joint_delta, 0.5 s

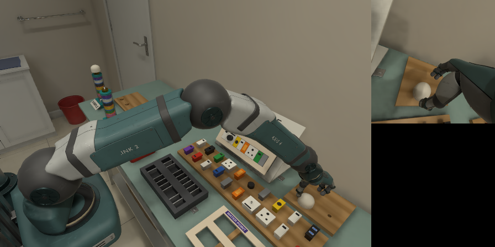R joints 27 63 70 10 5, 708 -316 78, 3 5 -100, 85 -52 0, 68, tips 15 5 124, 24 88 125, 7 88 125. Torso joints 691. Base. Camera 71 -412 718, 52 63 -58, 76 -65 -1

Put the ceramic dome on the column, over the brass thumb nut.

R500542481476499496t500505500i500498500m500499500
